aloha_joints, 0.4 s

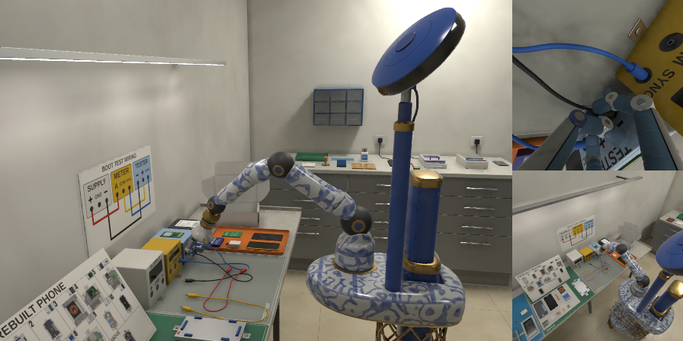R joints -8 47 -17 86 33 24 -30, 706 -25 37, 46 1 -89, 89 3 46, 15, tips 0 28 101, 8 -4 127, -9 -5 127. Torso joints 536. Base. Camera 115 1413 771, 21 -95 -24, -98 -21 -2
[-0.148, 0.814, -0.299, 1.500, 0.572, 0.425, -0.518, 0.11, 0.000, 0.028, 0.101, 0.008, -0.004, 0.127, -0.009, -0.005, 0.127, 0.536, 0.000, 0.000, 0.000]

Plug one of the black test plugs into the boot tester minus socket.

[-0.147, 0.800, -0.295, 1.525, 0.572, 0.418, -0.524, 0.00, 0.000, 0.023, 0.108, 0.003, 0.000, 0.128, -0.004, -0.001, 0.127, 0.536, 0.000, 0.000, 0.000]
